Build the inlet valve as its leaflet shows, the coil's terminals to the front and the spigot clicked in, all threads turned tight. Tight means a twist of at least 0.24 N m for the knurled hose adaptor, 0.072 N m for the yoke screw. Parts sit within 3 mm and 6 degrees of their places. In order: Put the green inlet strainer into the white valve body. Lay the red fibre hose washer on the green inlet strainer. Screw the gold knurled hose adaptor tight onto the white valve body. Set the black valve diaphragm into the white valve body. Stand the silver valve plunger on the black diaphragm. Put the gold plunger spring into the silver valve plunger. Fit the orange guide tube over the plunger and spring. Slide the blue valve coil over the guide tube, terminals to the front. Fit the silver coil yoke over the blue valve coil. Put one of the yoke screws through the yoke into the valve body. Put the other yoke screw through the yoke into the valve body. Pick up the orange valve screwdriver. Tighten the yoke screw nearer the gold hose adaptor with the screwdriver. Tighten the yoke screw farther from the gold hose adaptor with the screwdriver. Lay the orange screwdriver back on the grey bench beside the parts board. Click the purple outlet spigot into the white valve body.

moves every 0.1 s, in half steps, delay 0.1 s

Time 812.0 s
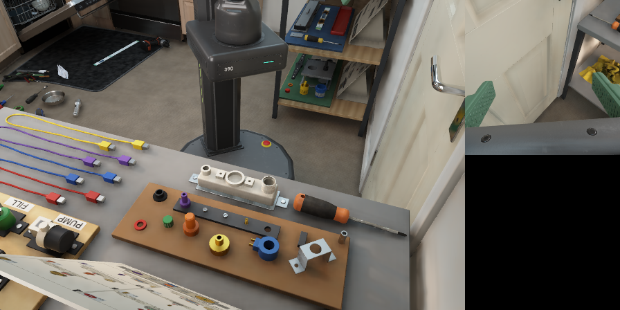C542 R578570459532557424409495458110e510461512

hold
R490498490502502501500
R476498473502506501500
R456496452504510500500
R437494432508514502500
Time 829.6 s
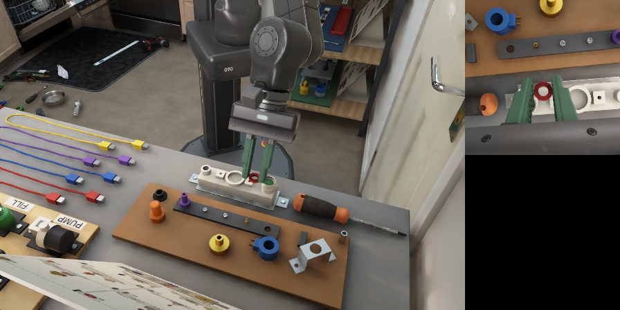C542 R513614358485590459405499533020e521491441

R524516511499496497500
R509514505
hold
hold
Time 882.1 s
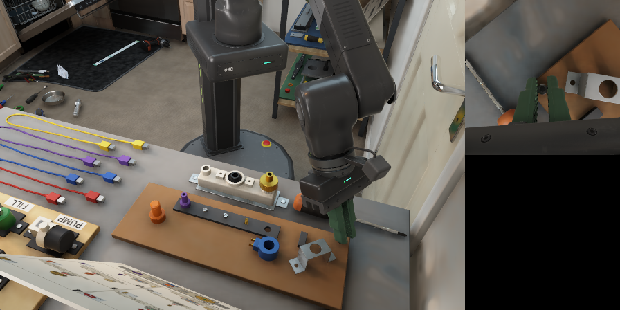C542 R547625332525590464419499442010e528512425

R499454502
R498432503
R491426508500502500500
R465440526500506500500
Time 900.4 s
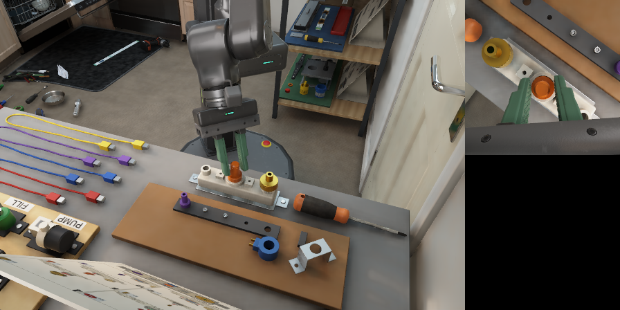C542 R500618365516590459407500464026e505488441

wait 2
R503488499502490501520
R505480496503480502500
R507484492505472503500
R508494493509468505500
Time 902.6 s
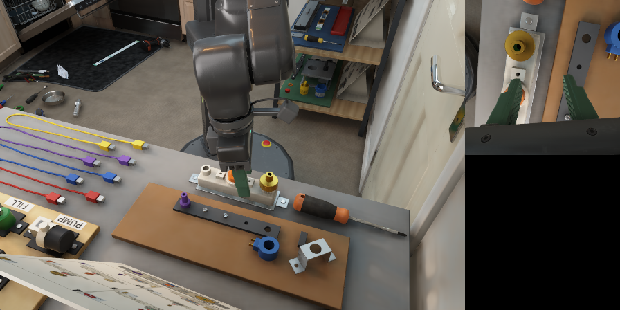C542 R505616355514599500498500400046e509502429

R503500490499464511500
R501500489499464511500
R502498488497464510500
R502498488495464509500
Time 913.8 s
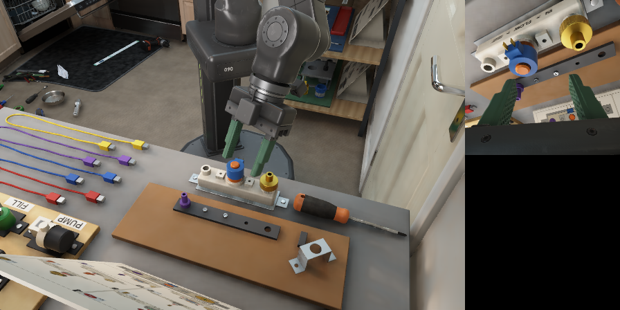C542 R504609359472590467577500436058e520490441

R532498460500464500500
R532498460500464500500
R534498460498464499500
R534498460498464499500
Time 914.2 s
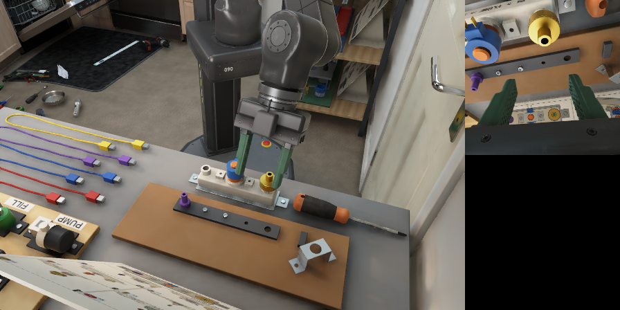C542 R511609349482590460591500459058e521493439

R533498461500464500500
R533498461500464500500
R533498461500464500500
R533498461500464500500
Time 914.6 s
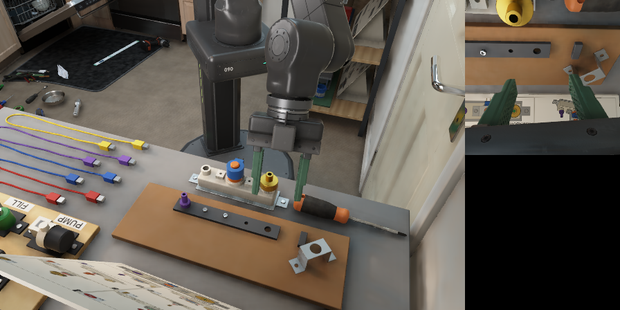C542 R519609340493590457599500485058e522496435

R533498461500464500500
R533498461500464500500
R535498462498462499500
R534498464498464499500
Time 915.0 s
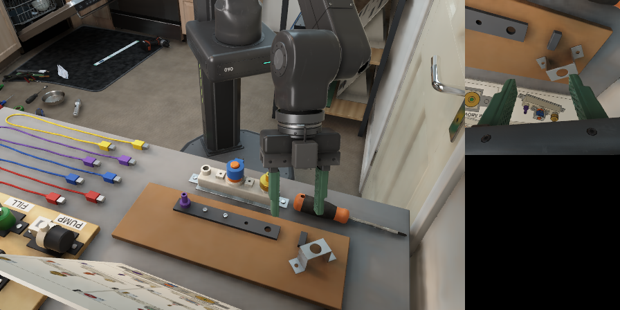C542 R526609331505590456599500513058e522501431

R531508465500466500500
R528518467500468500500
R519528479500478500500
R509528492500490500500
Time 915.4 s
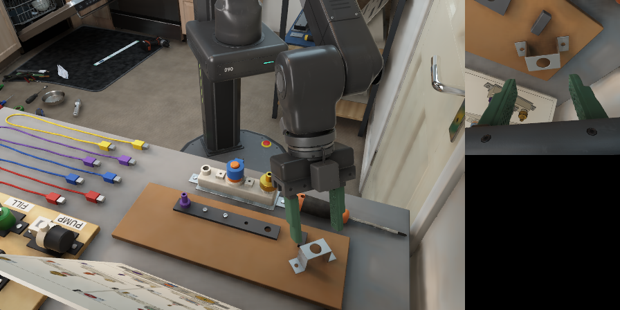C542 R532613324515590459594500534058e523508426

R503518499500496500500
hold
hold
hold
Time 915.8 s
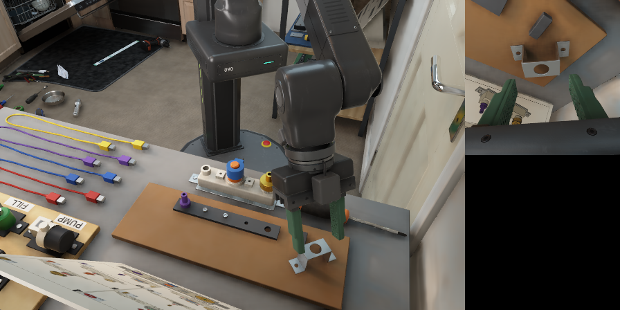C542 R532616324515590459593500536058e523510425

R499512502
R499526502
R501532503
R502528501
R502522501
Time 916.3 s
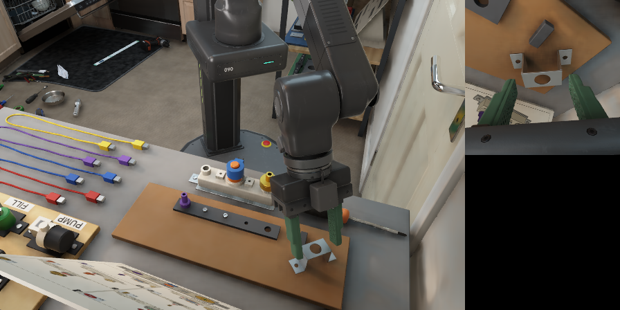C542 R532621324515590459593500536058e523513423

R499516502
R498508503
hold
hold
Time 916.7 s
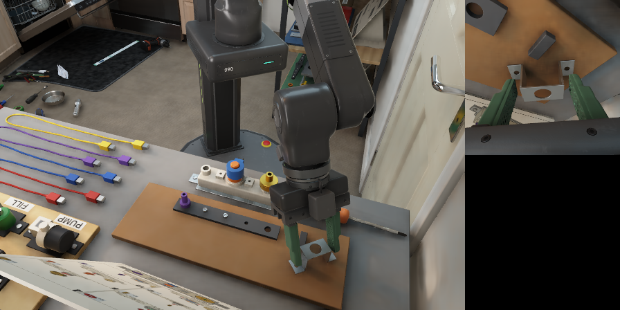C542 R532624324515590459593500536058e523515422

R502498501498500499480
hold
hold
hold
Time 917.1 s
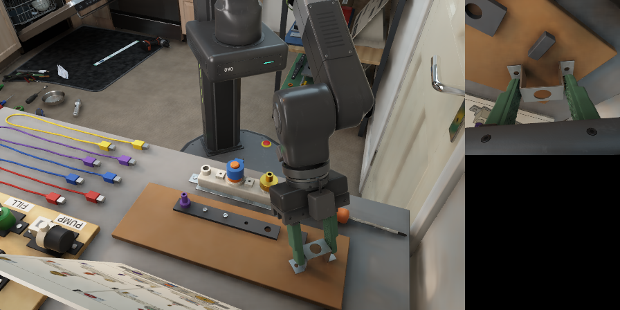C542 R532624324516590459593500536044e523515422

hold
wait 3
R499480502
R496460507500502500500
R485446522500510500500
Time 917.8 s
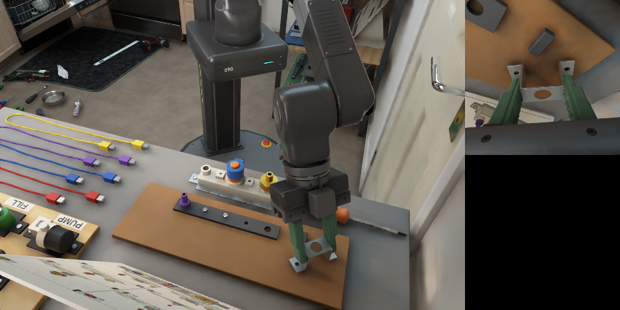C542 R532621324516590459594500535044e523512423

R471446539500518500500
R458458554500526500500
R451474562500532500500
R449484565500534500500
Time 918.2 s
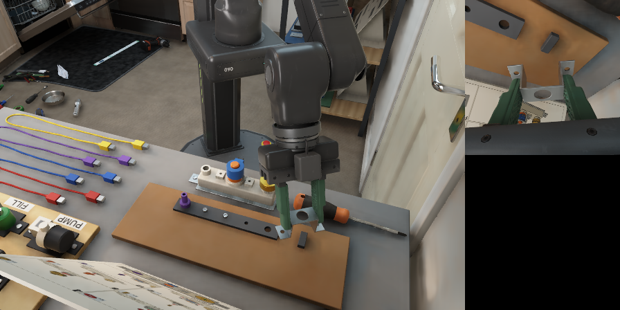C542 R524612335508590456598500517044e521500432

R448484567500534500500
R447482569500534500500
R447482569502534501500
R447482569502534501500
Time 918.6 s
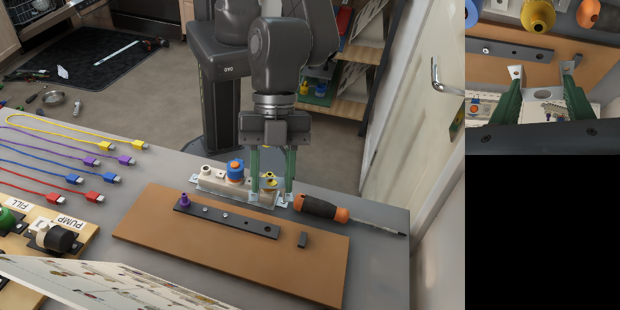C542 R512609349497590456600500492044e518491440

R447484569500532500500
R449484565500532500500
R456490558500528500500
R471502539499520502500
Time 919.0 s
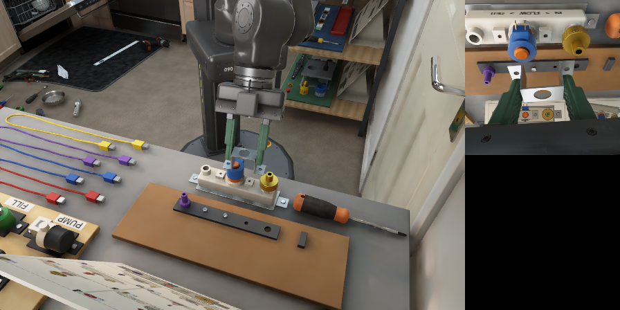C542 R502606363487590458595500469044e514484448

R485514519499510502500
R495512509
hold
hold
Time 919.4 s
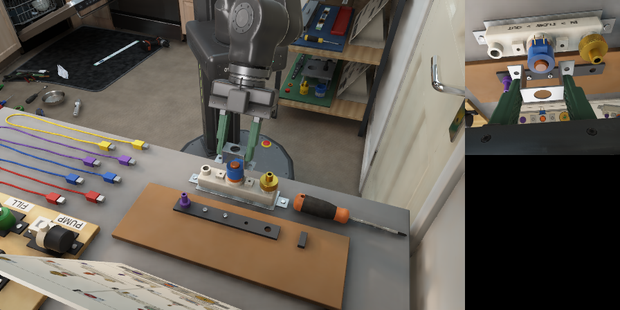C542 R500608365484590458594500465044e513484447

hold
R500500500
R500502500
R499510502
R501520503
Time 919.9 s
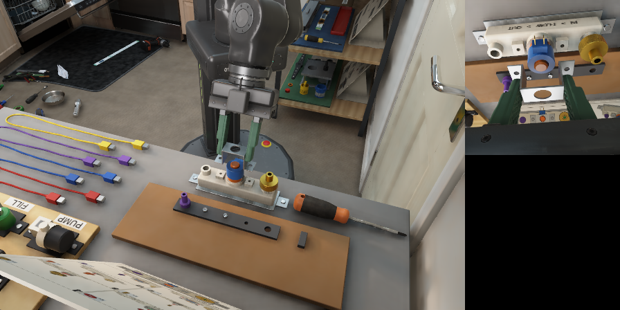C542 R500608365484590458594500465044e513485446

R501526503
R501526503
R499524502
R499520502
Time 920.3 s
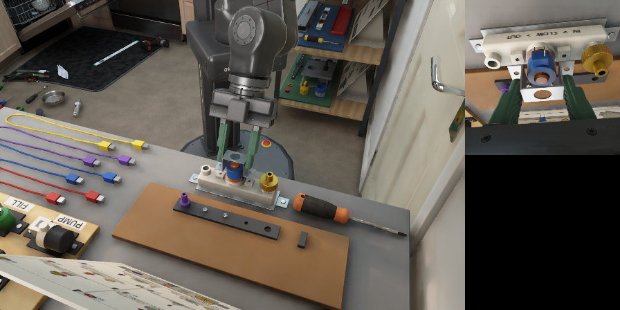C542 R500614365484590458594500465044e513488442

R501518503
R501514503
hold
hold
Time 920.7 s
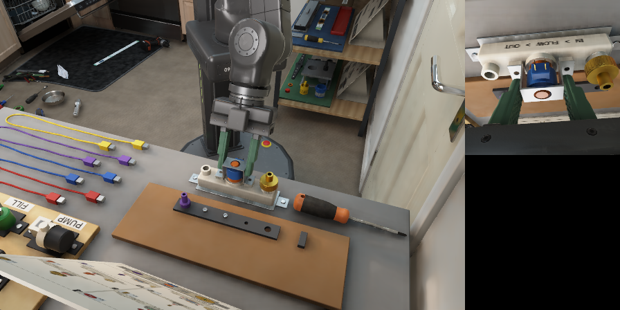C542 R500618365484590458594500465044e513490440

hold
R501500503500500500510
hold
hold
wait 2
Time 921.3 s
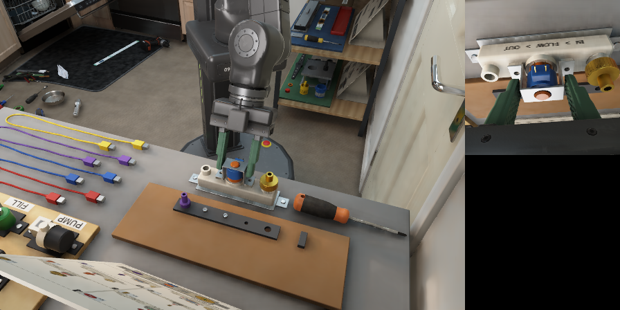C542 R500618365484590458594500465054e513490440

hold
R499476502
R498454499500502500500
R498440496503506499500
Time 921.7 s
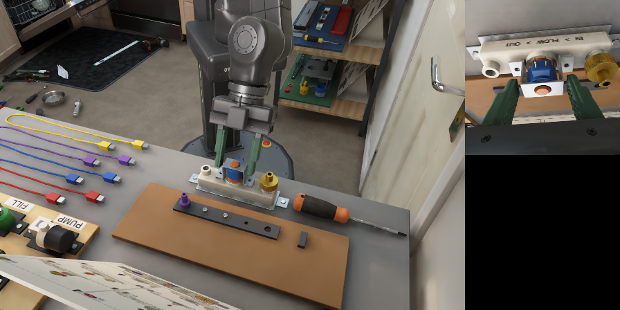C542 R500613365484590458594500465054e513487443

R498438492506512497466
R497452485512520495500
R495474481516528493500
R495490476517530491500
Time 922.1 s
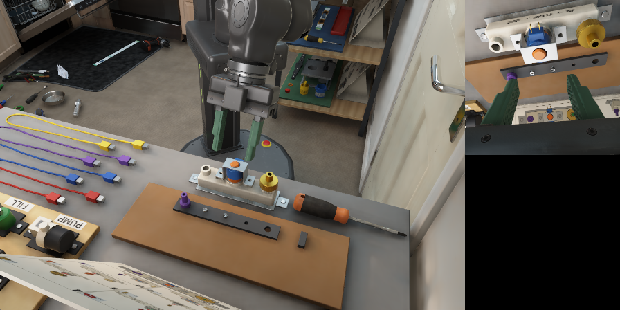C542 R499604362483593468588500452054e514485446

R495496476514530492500
R496498479515530490500
R497498477513530489500
R497500477513530489500
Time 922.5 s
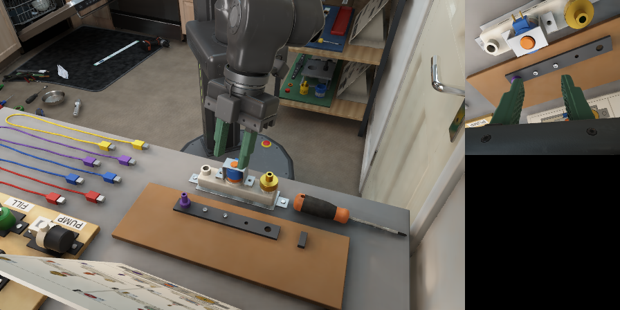C542 R498604357484597481576500435031e514489442

R497502477512530486500
R496500475512532486500
R496502475511530485500
R498510476510530487500
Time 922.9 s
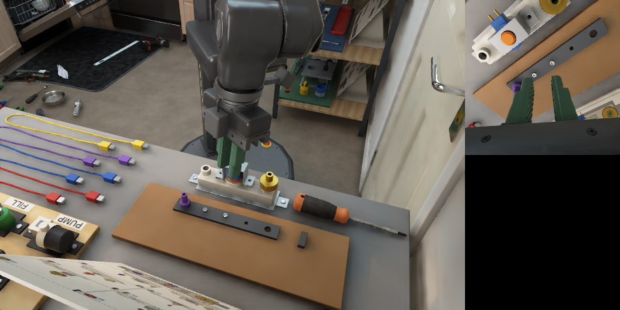C542 R497604351492599494557500418020e511497433

R498518478508530486500
R501532482506522490500
R500544488504514493500
R500552496
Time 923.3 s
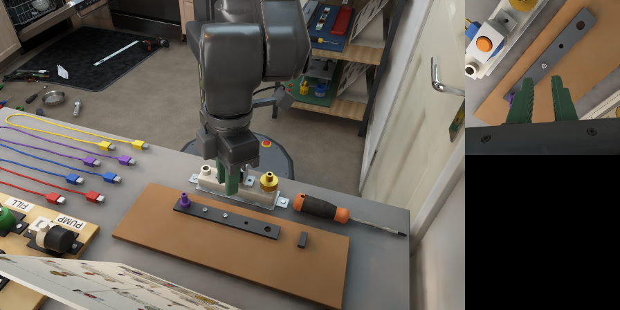C542 R497610347499600500543500410020e509503427

R500552500
R501544503498500499500
R501536503
R501518503
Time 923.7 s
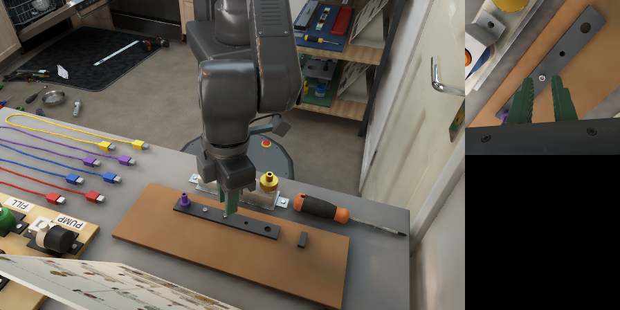C542 R497621346500600500541500409020e509510422

R501504503
R501498503
hold
R501500503
R501508503
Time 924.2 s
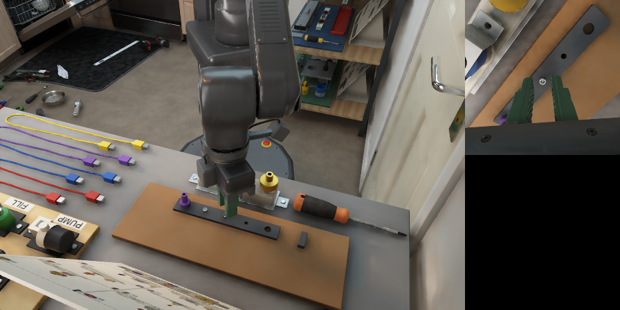C542 R497622346500600500541500409020e509511422

R501518503
R499520502
R500516500
R502508501500500500500
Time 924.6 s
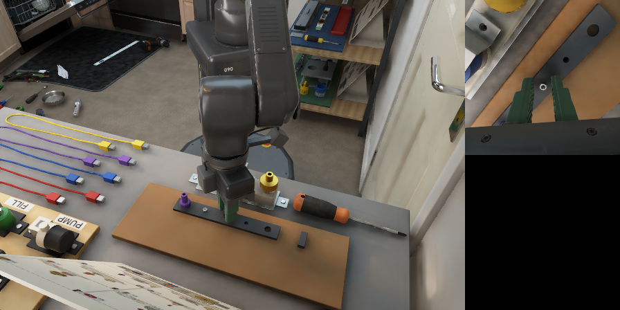C542 R497627346500600500541500409020e509513421

hold
R501498503
R501498503500500500487
hold
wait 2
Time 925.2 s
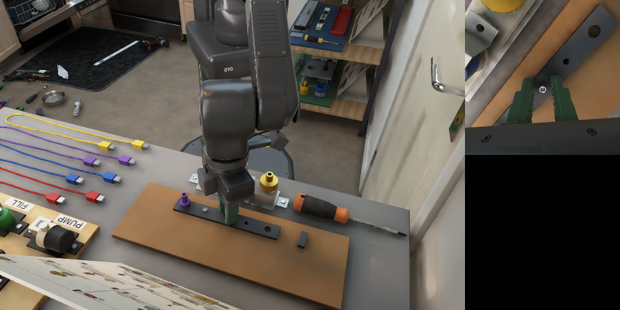C542 R497627346500600500541500409020e509513421

hold
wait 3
R499476502
R501452503
R504438509500508500500
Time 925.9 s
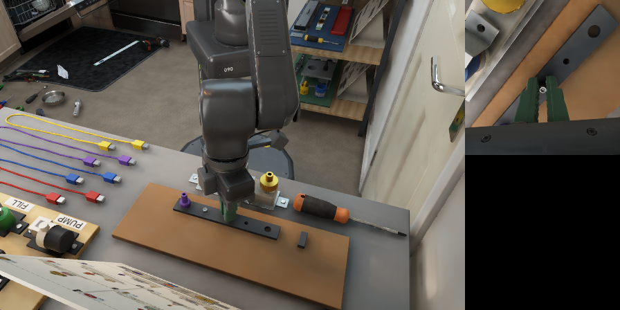C542 R497624346500600500541500409008e509511422

R511438518500520500500
R515454522500528500500
R518476529500534500500
R520492530500536500500
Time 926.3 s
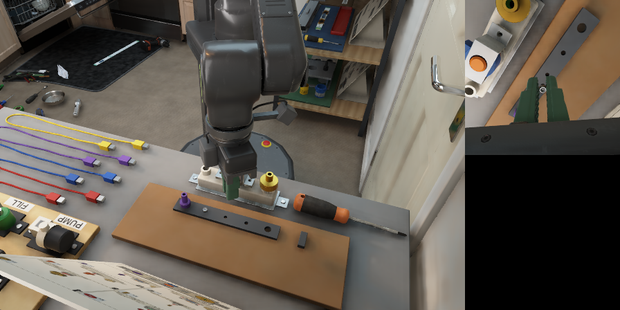C542 R499613350500600500526500404008e510503428

R520496530500538500500
R520498530500538500500
R520498530500536500500
R520498530500536500500
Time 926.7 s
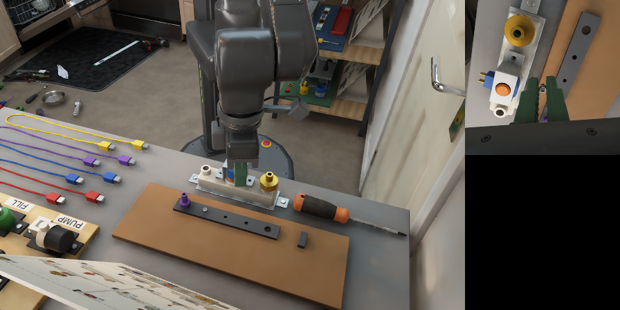C542 R503613356500600500498500400008e512499431

R518502529500536500500
R518510529500534500500
R515520527500530500500
R511524518500520500500
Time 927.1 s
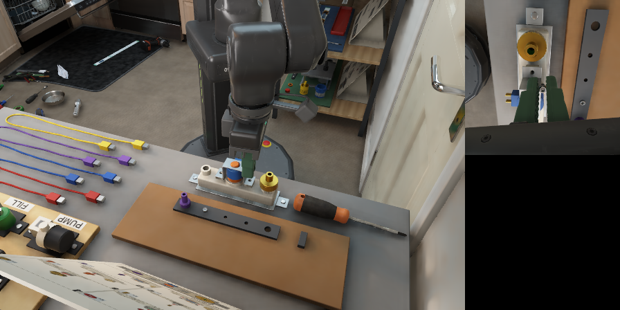C542 R507614361500600500475500403008e514497433

R507528508500510500500
R502516504500504500500
hold
hold
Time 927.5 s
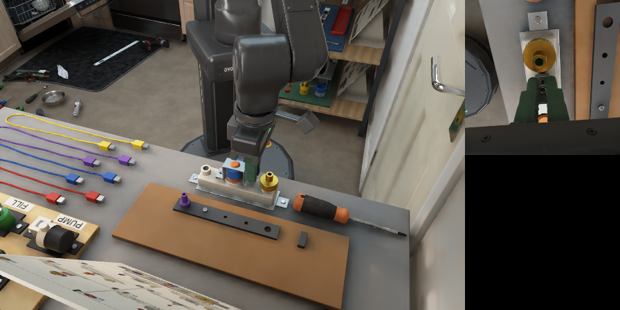C542 R508619363500600500465500406008e515498432

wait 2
R500500500
R500502500
R501506503
R501508503
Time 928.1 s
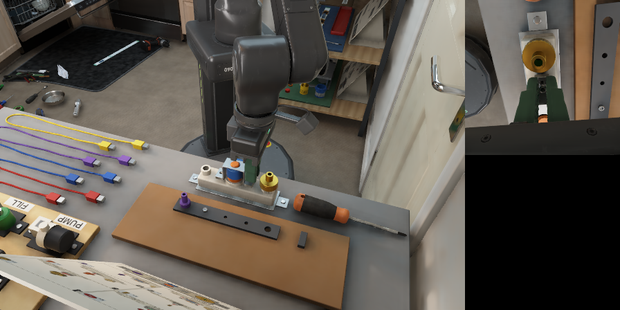C542 R508619363500600500465500406008e515499432

R501508503
R499506502
R499504502
hold
